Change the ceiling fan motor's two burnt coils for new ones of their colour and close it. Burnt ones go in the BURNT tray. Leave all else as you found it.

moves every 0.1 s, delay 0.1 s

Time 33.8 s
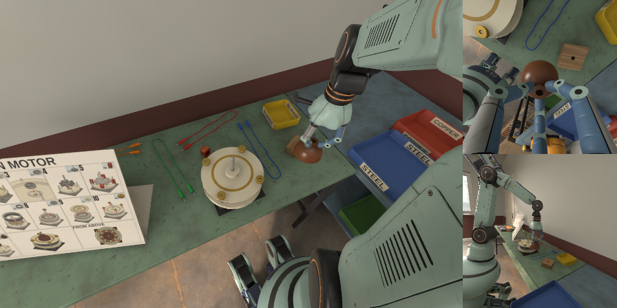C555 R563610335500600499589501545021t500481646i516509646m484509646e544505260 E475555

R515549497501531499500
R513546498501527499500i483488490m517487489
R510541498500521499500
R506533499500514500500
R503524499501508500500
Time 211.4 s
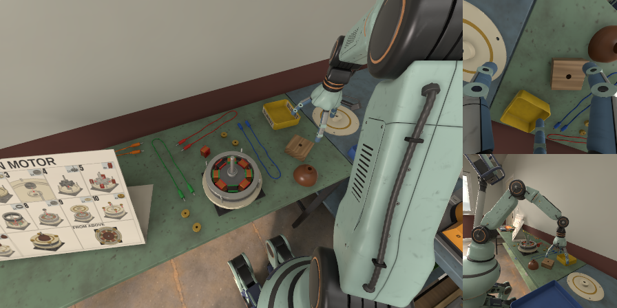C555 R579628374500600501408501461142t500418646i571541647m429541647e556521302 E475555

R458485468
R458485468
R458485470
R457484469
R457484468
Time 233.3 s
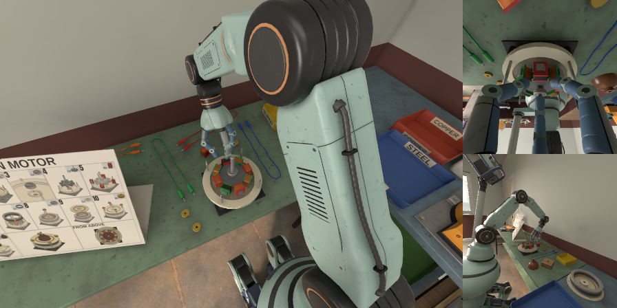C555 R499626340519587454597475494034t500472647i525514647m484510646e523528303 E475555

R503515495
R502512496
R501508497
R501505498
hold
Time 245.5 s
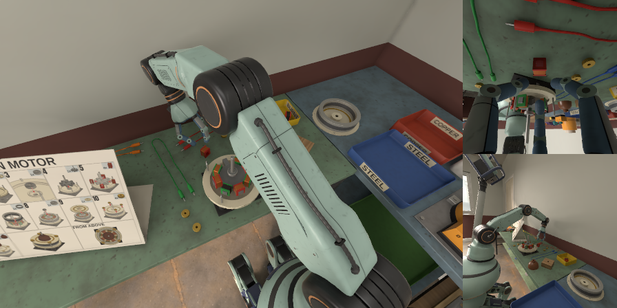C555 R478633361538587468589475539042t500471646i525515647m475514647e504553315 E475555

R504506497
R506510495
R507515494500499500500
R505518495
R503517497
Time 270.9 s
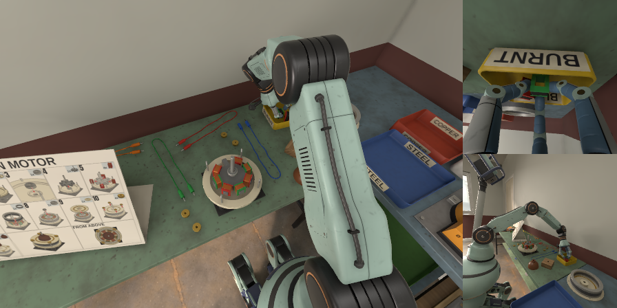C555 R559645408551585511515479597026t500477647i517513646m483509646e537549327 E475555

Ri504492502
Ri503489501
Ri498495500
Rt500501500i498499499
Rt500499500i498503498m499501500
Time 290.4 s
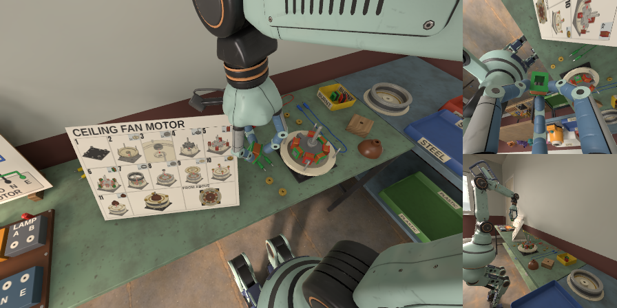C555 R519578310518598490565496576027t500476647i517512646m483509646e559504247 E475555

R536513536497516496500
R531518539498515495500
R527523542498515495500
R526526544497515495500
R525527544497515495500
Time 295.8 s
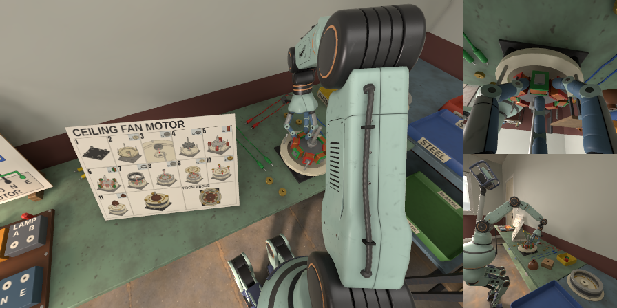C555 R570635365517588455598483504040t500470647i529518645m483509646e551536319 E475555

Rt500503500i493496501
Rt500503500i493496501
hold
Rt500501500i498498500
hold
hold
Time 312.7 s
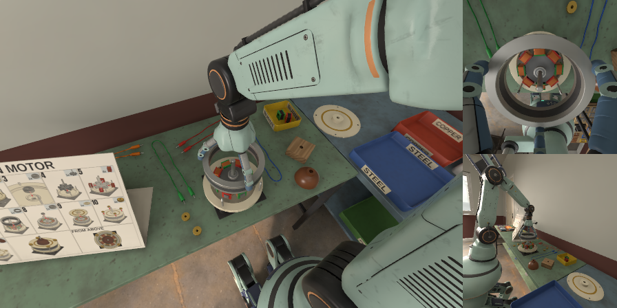C555 R506611323499600500599501488142t500411642i578544642m423544642e548505260 E475555

R500498500
R500501500
R500504500
R499507501500500501500
R499509501
R500509501
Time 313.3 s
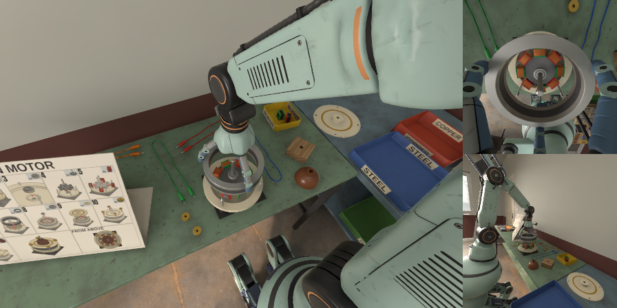C555 R505614323499600500599501488142t500411642i578544642m423544642e547505262 E475555

R501508500
R500506499
R500504499
R500502500
R501501500
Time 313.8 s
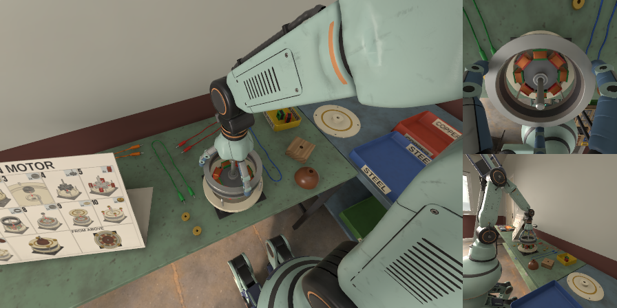C555 R505621324498600500599502488142t500411642i578544642m423544642e545506265 E475555

hold
R500497500
hold
hold
R500498499
R500501499
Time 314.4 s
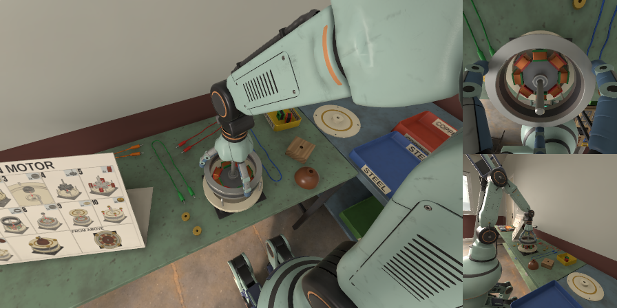C555 R505622324498600500599502488142t500411642i578544642m423544642e544506266 E475555

R500506500
R501509500
R501511500
R500511499
R500510499
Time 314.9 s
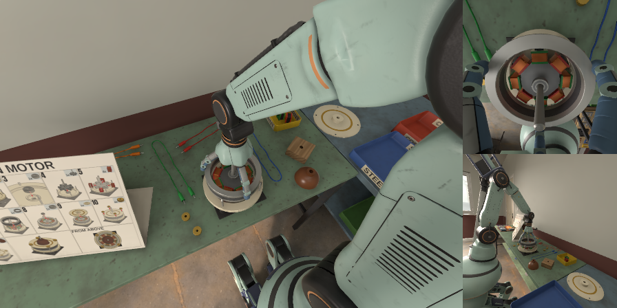C555 R505628324498600500599502488142t500411642i578544642m423544642e542507269 E475555

R500508499
R501506500
R500504500
R500502500
R500499500t500553507i431460500m569461499
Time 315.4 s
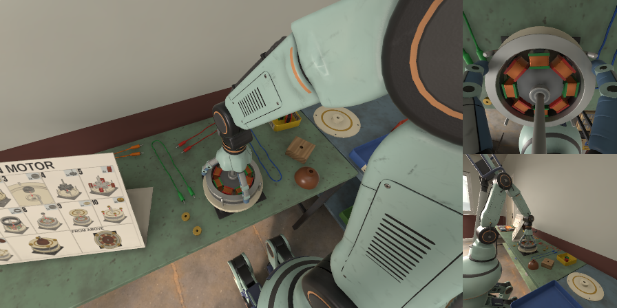C555 R505634324498600500599502488142t500411642i578544642m423544642e539509273 E475555

hold
hold
hold
R500500499t500540508i447469507m553470506
Rt500513505i482490507m518490507
Rt500499499i501501499m499501499
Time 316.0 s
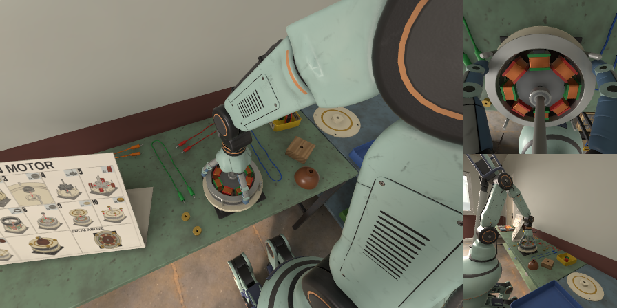C555 R505635324498600500599502488142t500411642i578544642m423544642e539509274 E475555

R501499500t500497498i503502498m497502498
Rt500496497i504502497m496502497
Rt500491492i508505493m491505493
Rt500491493i506504495m493504494
Rt500495497i503503497m496503497
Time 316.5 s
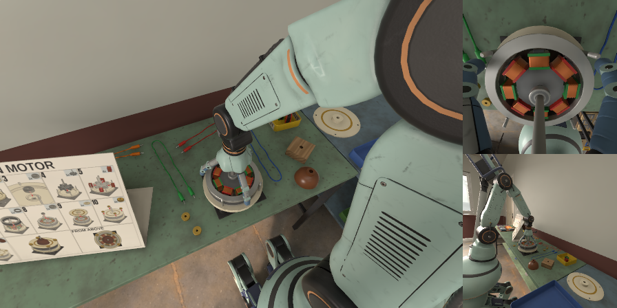C555 R505635324498600500599502488142t500403636i584548637m417548637e539509274 E475555

Rt500500501i500501500
R500499500
R500497500
R500493500
R500488500
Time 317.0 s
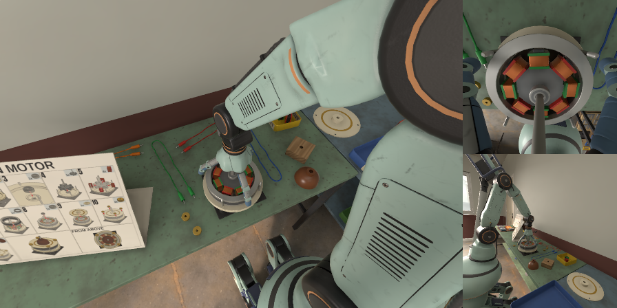C555 R505634324498600500599502488142t500401635i586550636m414550636e539509273 E475555

R500483500
R499481500
R500485500
R500491500
R500495500
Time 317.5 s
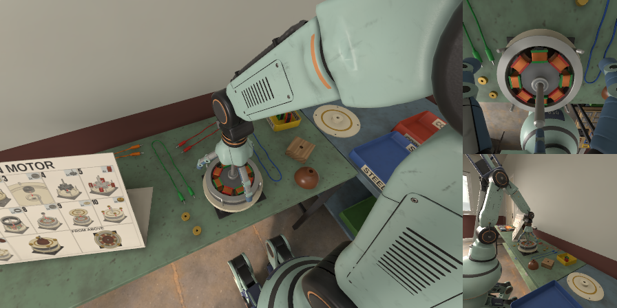C555 R505626324498600500599502488142t500401635i586550636m414550636e543507268 E475555

hold
hold
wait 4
R500495501t500512509i489494509m511493509
R500489501
R500480500t500513508i488493508m511493508
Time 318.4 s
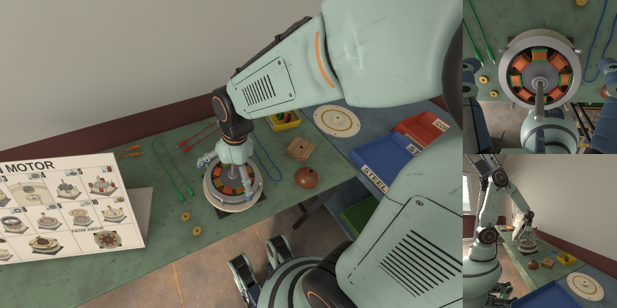C555 R505624324498600500599502488142t500403637i585549637m416549637e543507267 E475555

R501473500t500512505i487492506m512493506
R504469503t500510502i488493503m511494503
R510471507i492495502m509495502
R519481514t500503500i489494500m511494500
R527491520t500502500i490494500m510494500
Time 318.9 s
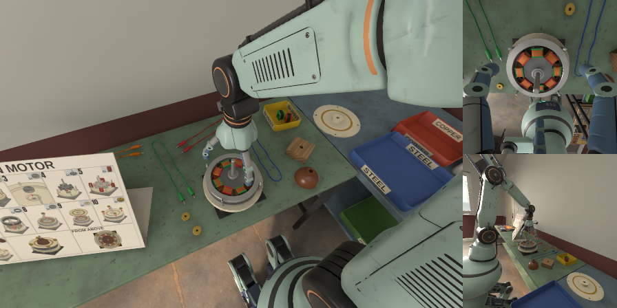C555 R507610325498600501599502488138t500422646i566538647m434538647e548505260 E475555

R535501525t500504501i490494500m510494500
R541509529t500511500i490494500m510494500
R542511530t500511500i490494500m511494500
R543512530t500510500i490494500m510494500
R544512530t500509500i490494500m510494500
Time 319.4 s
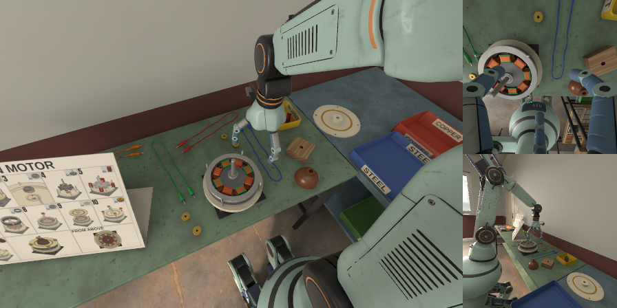C555 R527610339498600500599502488107t500432647i551529647m449529647e545506264 E475555

R544512532t500509500i490494500m511494500
R544512532t500509500i490494500m511494500
R543512530t500509500i491495500m509495500
R544512530t500510500i496498500m504498500
R544512531t500510500i496498500m503498500
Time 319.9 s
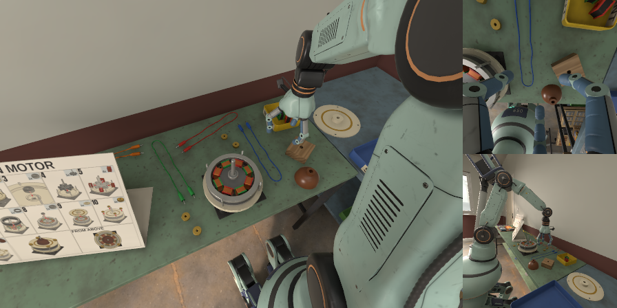C555 R552617355498600500599502488076t500446647i537521647m464521647e546510280 E475555

R543511531t500511500m502499500
R543511531t500504500i494497499m506497499
R543512531t500519496i475486491m525486491
R544512531t500506499i493496499m507496499
R543512531t500502500i505503501m495503501
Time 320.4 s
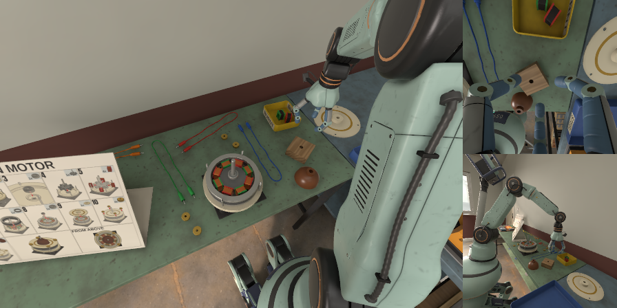C555 R576623371498600500599502488053t500460646i528516645m473516645e555519298 E475555

R543512531i514508504m486508504
R543512531
R543511531
R543511531
R542511530
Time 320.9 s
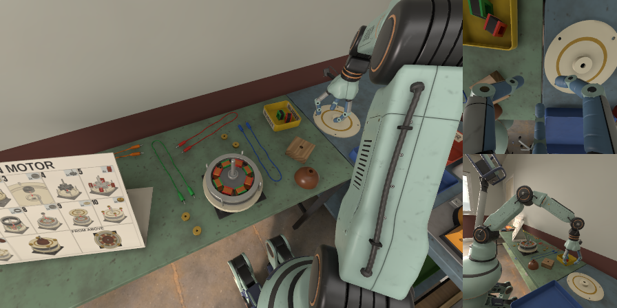C555 R601629388498600500599502488059t500462646i532519646m468519646e568534314 E475555

R538510527
R532509522
R522506516
R513504510
R506502505
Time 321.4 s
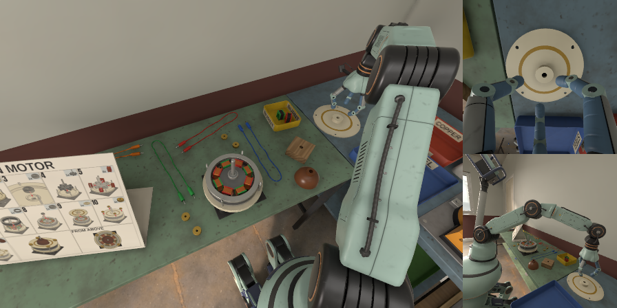C555 R620634400499600500599501488060t500462646i533519647m467519646e581553325 E475555

hold
R500500500
hold
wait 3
R500504500
R500509500
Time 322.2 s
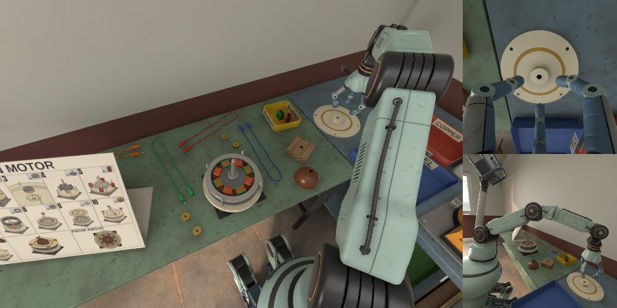C555 R621634402499600500599501488060t500462646i533519647m467519646e582555326 E475555

R499516499500499500500
R499521499
R499524499
R500523499
R500518499
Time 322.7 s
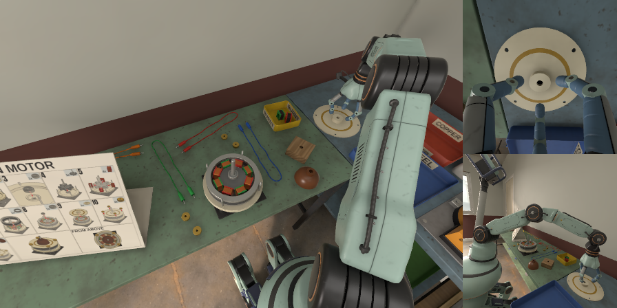C555 R621643401499600500599501489060t500462646i533519647m467519646e583557327 E475555

R500513500
R500508500
R500504500
hold
hold
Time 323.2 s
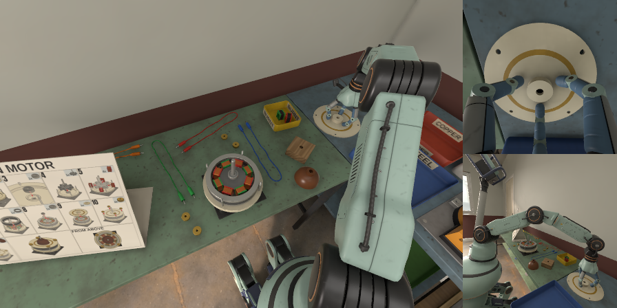C555 R621650401499600500599501489060t500462646i533519647m467519646e583560328 E475555

hold
Rt500505500i496497500m504497500
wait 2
Rt500504500i496498500m504498500
Rt500504500i496498500m504498500
Rt500504500i496498500m504498500
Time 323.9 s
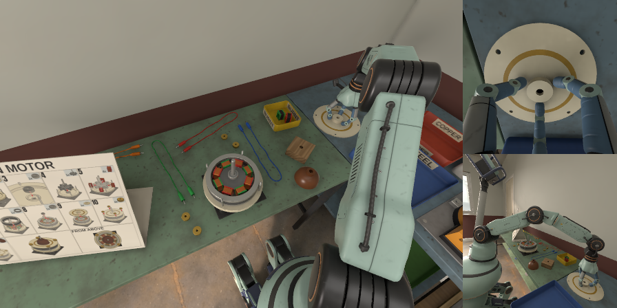C555 R621650401499600500599501489050t500467646i529516646m471516646e583560328 E475555

Rt500504500i496498500m504498500
Rt500504500i496498500m504498500
Rt500502500i496498500m504498500
R500501500t500503499i496498498m504498498
Rt500507497i490494496m510494496
Rt500512495i485491493m515491493
Ri485491493m515491493
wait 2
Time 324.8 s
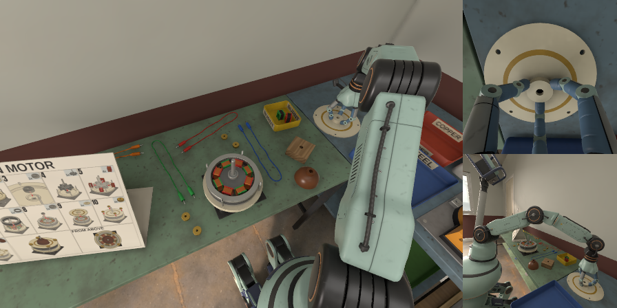C555 R621650401499600501599501489037t500474645i523513646m477513646e583560328 E475555

R500499500i486492494
R500497500
R500491500
R499483500
R495474497
R489467492
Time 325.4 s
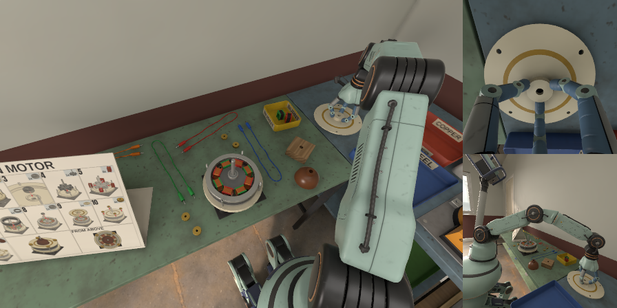C555 R621645401499600500599501489037t500474646i522513645m477513646e583558327 E475555

R482463487
R477462484
R472461481
R469461478
R468462478
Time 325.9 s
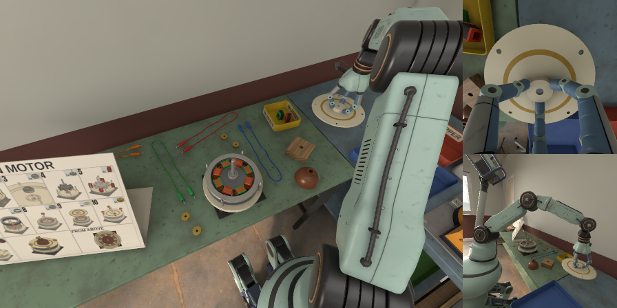C555 R609625393499600501599501489037t500474646i522513645m477513646e574540319 E475555

R468461478
R468462478
R468463477499500500500
R466468476
R464475475
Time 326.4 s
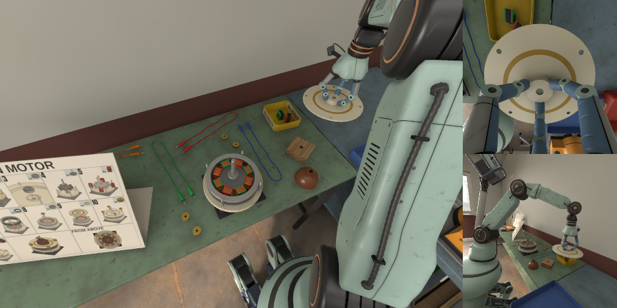C555 R591606381500600501599500489037t500474646i522513645m477513646e561523304 E475555

R461484473
R459490472
R457495470
R456498469
R456499469
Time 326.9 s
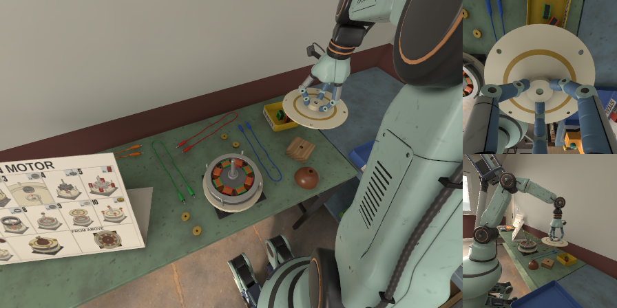C555 R568600366500600501599500489037t500474646i522513645m477513646e550512286 E475555

R457498470i487491494
R456498469
R456499469
R456499470
R457499470
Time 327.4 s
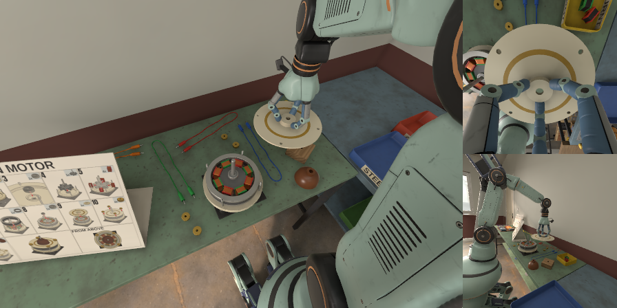C555 R543600350500600501599500489037t500473646i523513645m477513646e545507269 E475555

R457498470
R457498470
R456499470
R457499471500501501500
R461502473
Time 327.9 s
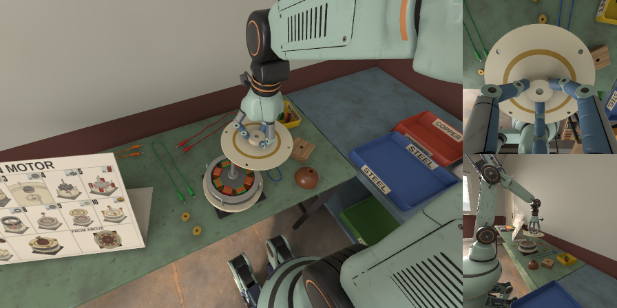C555 R519600333500600501599500489037t500473646i523513645m477513646e547505258 E475555

R467504478
R477507485
R485509491
R493508496
R498505498
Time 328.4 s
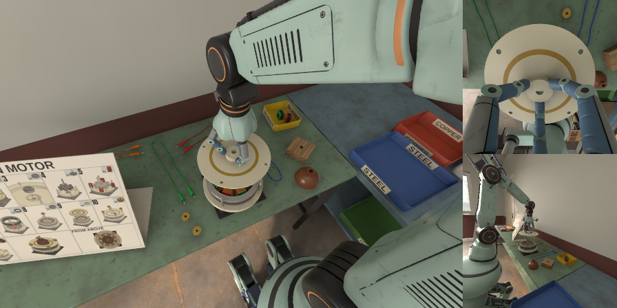C555 R505604324499600501599501488037t500473646i523513645m477513646e550505257 E475555

R500502500
hold
hold
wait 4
R500500499501500500500t500511496i487492495m514491493
R500503499502500500500
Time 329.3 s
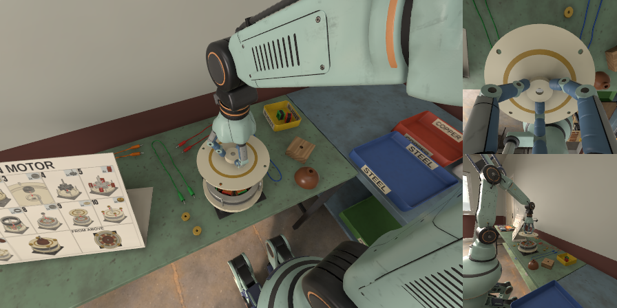C555 R505605324499600500599501488037t500473646i523513645m477513646e549505258 E475555

R500506499503500501500
R501509499503500501500
R501512499
R501515499
R500518500
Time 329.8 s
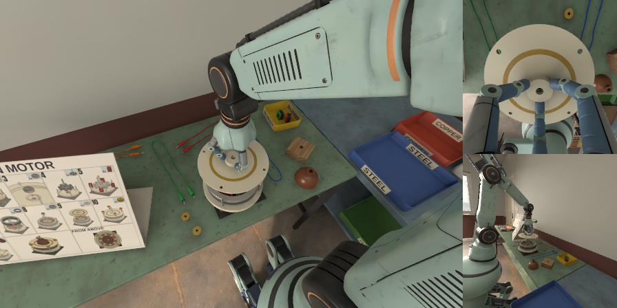C555 R505609324498600504599502488037t500473646i523513646m477513645e549505258 E475555

R500520500
R500521499
R500520499
R500514500
R500507500
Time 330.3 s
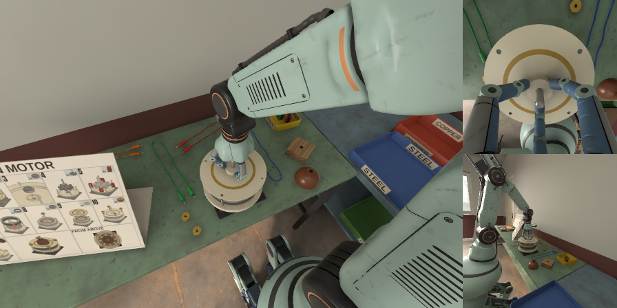C555 R505621324498600504599502489037t500473646i523513646m477513645e546506263 E475555

R501503499
hold
hold
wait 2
R500500500501500501500
R500502500502500500500
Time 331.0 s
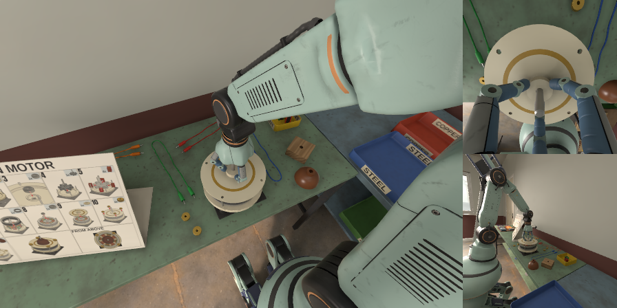C555 R505623323498600504599502488037t500473646i523513646m477513645e545506265 E475555

R500504499502500500500
R500505499
R500507500
R500508500
R500507500
